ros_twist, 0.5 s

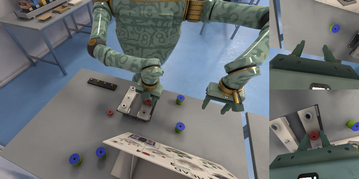R 463 86 107, 1 0 -100, 19 98 0, 38. L 479 360 167, 1 1 -100, -13 -99 -1, 62. Base. Camera 855 129 655, -63 -17 -76, -24 97 -3

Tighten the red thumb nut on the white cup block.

right_twist: {linear: {x: 0.000, y: 0.000, z: 0.000}, angular: {x: -0.01, y: 0.00, z: 2.04}}
right_gripper: {position: 0.038}
left_twist: {linear: {x: 0.000, y: 0.000, z: 0.000}, angular: {x: 0.00, y: 0.00, z: 0.00}}
left_gripper: {position: 0.062}
cmd_vel: {linear: {x: 0.000, y: 0.000}, angular: {z: 0.000}}
